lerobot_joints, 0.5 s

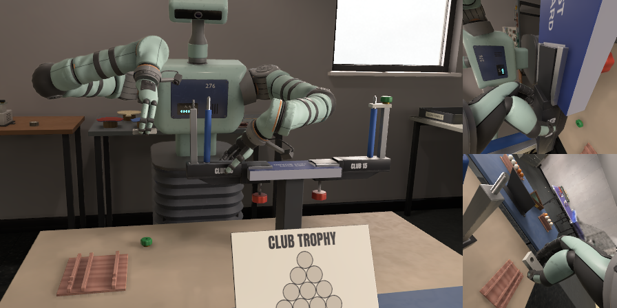R joints 85 60 -51 115 103 -125 105, 524 -180 326, 0 -18 -98, 100 1 0, 18, tips 13 25 104, 18 55 105, 4 56 105. L joints 84 36 -65 66 -83 113 -5, 494 18 221, -1 -67 -75, 100 -1 0, 34, tips 14 -13 105, 19 -59 105, 4 -60 105. Torso joints 219. Base. Camera 1562 -181 498, -96 19 -22, 19 98 2
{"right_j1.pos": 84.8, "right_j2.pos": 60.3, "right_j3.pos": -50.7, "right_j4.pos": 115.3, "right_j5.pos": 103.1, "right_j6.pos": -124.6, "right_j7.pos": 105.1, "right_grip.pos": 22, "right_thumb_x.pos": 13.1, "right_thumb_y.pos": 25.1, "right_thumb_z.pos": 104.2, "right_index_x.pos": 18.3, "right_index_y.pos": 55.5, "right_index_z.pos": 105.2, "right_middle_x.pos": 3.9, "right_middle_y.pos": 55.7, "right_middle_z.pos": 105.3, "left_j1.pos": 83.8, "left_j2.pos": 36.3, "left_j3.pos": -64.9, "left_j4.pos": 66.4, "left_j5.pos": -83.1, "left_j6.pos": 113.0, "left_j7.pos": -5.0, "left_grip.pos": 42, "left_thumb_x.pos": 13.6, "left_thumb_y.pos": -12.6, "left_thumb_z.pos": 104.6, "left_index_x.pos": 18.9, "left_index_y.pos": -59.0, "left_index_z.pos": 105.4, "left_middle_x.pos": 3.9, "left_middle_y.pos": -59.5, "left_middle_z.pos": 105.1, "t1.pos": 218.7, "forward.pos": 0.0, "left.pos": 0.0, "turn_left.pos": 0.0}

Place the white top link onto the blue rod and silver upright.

{"right_j1.pos": 106.9, "right_j2.pos": 52.4, "right_j3.pos": -58.9, "right_j4.pos": 105.3, "right_j5.pos": 119.8, "right_j6.pos": -132.3, "right_j7.pos": 114.3, "right_grip.pos": 4, "right_thumb_x.pos": 13.7, "right_thumb_y.pos": 34.0, "right_thumb_z.pos": 101.9, "right_index_x.pos": 17.9, "right_index_y.pos": 49.4, "right_index_z.pos": 103.6, "right_middle_x.pos": 4.0, "right_middle_y.pos": 51.8, "right_middle_z.pos": 104.1, "left_j1.pos": 83.8, "left_j2.pos": 36.6, "left_j3.pos": -64.9, "left_j4.pos": 66.7, "left_j5.pos": -83.1, "left_j6.pos": 113.1, "left_j7.pos": -5.1, "left_grip.pos": 24, "left_thumb_x.pos": 17.0, "left_thumb_y.pos": -47.6, "left_thumb_z.pos": 93.5, "left_index_x.pos": 17.2, "left_index_y.pos": -37.2, "left_index_z.pos": 97.4, "left_middle_x.pos": 3.3, "left_middle_y.pos": -48.2, "left_middle_z.pos": 101.0, "t1.pos": 218.7, "forward.pos": 0.0, "left.pos": 0.0, "turn_left.pos": 0.0}
